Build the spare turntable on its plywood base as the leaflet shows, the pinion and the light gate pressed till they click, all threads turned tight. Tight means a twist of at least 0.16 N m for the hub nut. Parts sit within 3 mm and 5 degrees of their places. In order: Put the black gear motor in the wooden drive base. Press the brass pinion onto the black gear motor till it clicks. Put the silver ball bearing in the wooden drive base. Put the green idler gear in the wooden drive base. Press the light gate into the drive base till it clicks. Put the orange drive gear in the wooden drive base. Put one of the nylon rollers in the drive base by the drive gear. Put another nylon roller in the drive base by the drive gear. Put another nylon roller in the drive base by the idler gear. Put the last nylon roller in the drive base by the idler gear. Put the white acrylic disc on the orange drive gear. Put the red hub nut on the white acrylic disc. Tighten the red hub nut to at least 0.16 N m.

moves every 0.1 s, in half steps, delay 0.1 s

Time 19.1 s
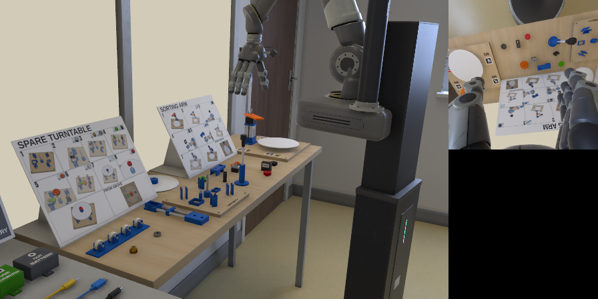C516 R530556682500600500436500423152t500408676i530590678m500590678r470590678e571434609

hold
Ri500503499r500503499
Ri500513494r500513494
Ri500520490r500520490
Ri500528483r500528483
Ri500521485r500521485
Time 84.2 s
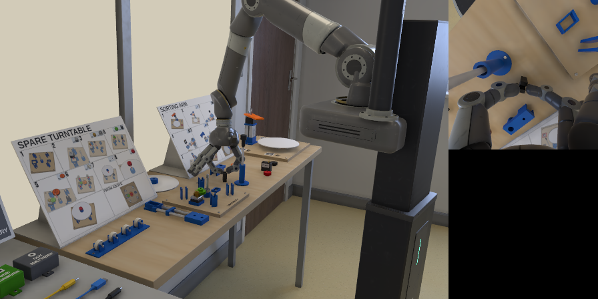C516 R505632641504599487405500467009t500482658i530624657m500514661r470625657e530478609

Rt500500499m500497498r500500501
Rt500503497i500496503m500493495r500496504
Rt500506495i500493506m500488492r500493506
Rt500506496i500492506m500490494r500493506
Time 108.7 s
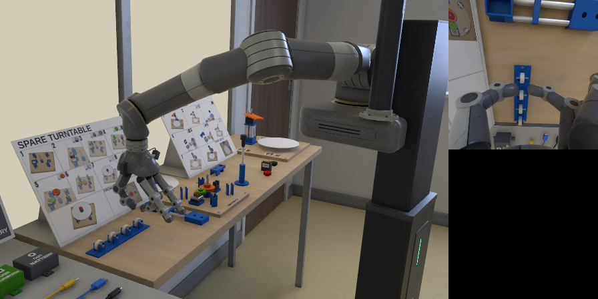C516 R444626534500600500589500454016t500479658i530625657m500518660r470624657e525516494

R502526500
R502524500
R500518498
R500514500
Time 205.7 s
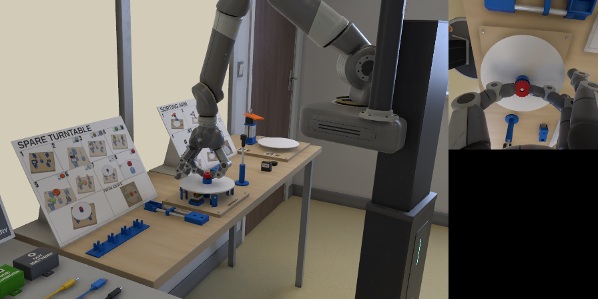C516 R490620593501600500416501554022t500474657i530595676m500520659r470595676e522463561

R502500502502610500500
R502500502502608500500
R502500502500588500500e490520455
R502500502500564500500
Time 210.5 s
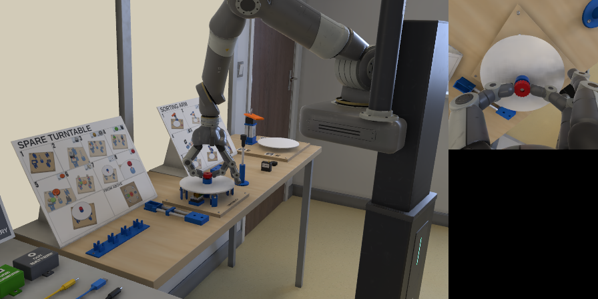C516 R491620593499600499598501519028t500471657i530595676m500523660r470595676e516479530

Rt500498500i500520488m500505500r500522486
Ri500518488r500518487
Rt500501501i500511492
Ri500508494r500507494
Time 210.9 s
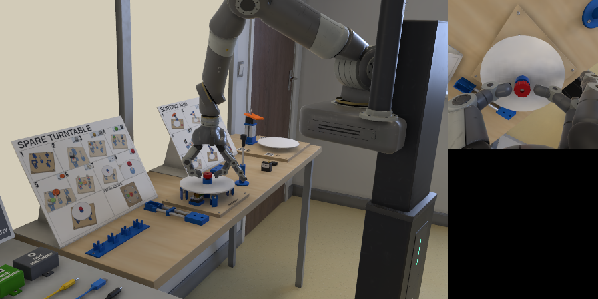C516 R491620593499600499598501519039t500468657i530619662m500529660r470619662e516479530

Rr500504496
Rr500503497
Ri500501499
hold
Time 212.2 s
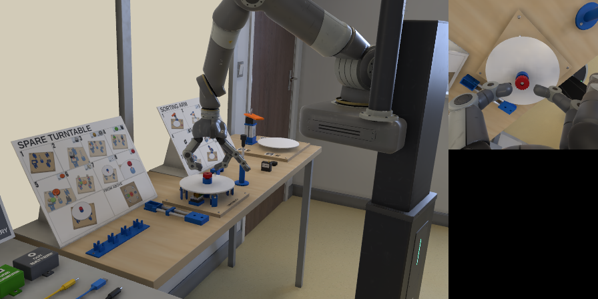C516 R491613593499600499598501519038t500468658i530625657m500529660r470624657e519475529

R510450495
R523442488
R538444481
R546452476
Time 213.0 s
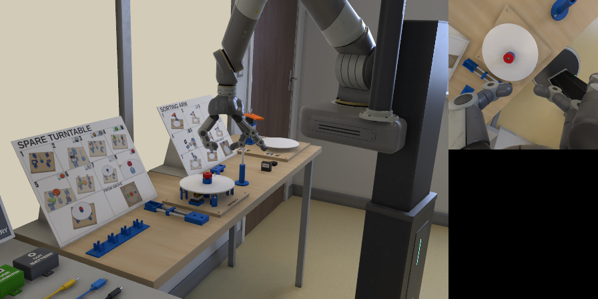C516 R506593585498600499598502519038t500468658i530625657m500529660r470624657e539455523

R510496495
R504498498
hold
hold
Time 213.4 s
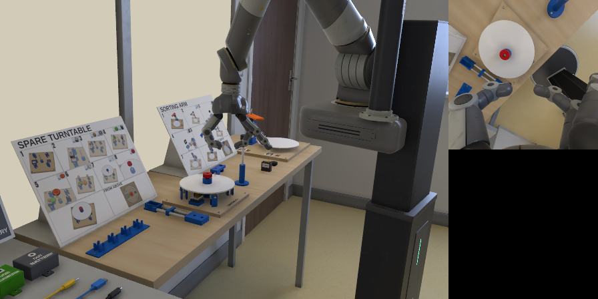C516 R507593585499600499598501519038t500468658i530625657m500529660r470624657e540454522

hold
hold
hold
hold
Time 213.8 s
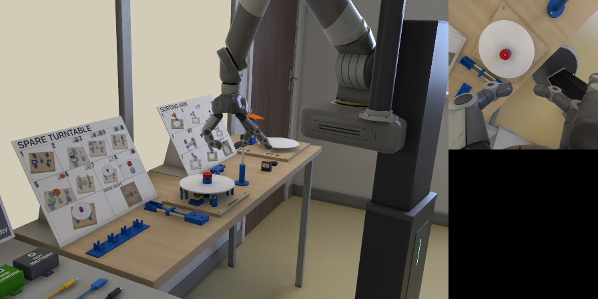C516 R507593585499600499598501519038t500468658i530625657m500529660r470624657e540454522

hold
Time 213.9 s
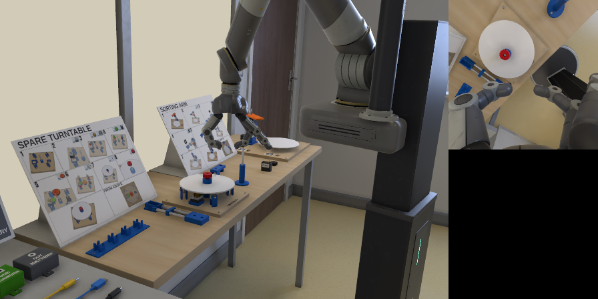C516 R507593585499600499598501519038t500468658i530625657m500529660r470624657e540454522

hold
hold
R500500500
done
